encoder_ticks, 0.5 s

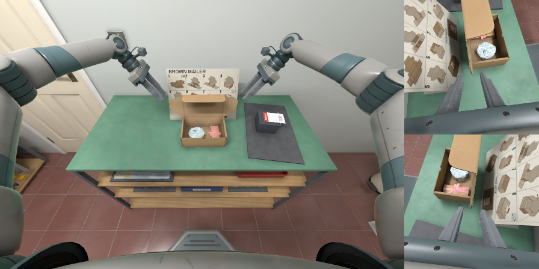R joints 89 37 -89 63 117 -77 -68, 754 -215 229, 0 52 -86, 100 1 0, 39. L joints 96 37 -102 67 126 -69 -66, 747 200 230, 1 -52 -86, -100 -1 0, 40. Torso joints 762. Base. Head 0 50. Camera 134 0 662, 64 0 -77, 0 -100 0
3062,2465,1040,2768,3382,1171,1280,39,3135,2467,892,2813,3477,1259,1292,40,762,0,0,2048,2048,2616

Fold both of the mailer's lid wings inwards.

3038,2452,1036,2771,3373,1200,1283,34,3110,2452,890,2816,3466,1289,1299,34,761,0,0,2048,2049,2616
